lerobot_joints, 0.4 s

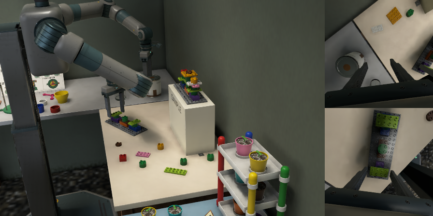R joints 55 6 -99 112 53 -92 -10, 344 74 57, 0 0 -100, -89 -46 0, 80. L joints 90 43 -112 105 -96 69 -146, 580 249 177, 0 0 -100, -48 -88 0, 80. Torso joints 861. Base. Camera 109 -1808 911, 24 88 -41, 96 -28 -5
{"right_j1.pos": 54.8, "right_j2.pos": 6.5, "right_j3.pos": -99.0, "right_j4.pos": 112.1, "right_j5.pos": 52.8, "right_j6.pos": -92.3, "right_j7.pos": -9.6, "right_grip.pos": 62, "left_j1.pos": 89.7, "left_j2.pos": 43.2, "left_j3.pos": -111.7, "left_j4.pos": 104.8, "left_j5.pos": -96.3, "left_j6.pos": 69.0, "left_j7.pos": -146.0, "left_grip.pos": 62, "t1.pos": 861.2, "forward.pos": 0.0, "left.pos": 0.0, "turn_left.pos": 0.0}

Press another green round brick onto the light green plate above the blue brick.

{"right_j1.pos": 56.6, "right_j2.pos": 6.8, "right_j3.pos": -97.2, "right_j4.pos": 113.8, "right_j5.pos": 55.2, "right_j6.pos": -93.9, "right_j7.pos": -9.4, "right_grip.pos": 62, "left_j1.pos": 89.7, "left_j2.pos": 43.2, "left_j3.pos": -111.7, "left_j4.pos": 104.8, "left_j5.pos": -96.3, "left_j6.pos": 69.0, "left_j7.pos": -146.0, "left_grip.pos": 62, "t1.pos": 861.4, "forward.pos": 0.1, "left.pos": -0.1, "turn_left.pos": 0.0}
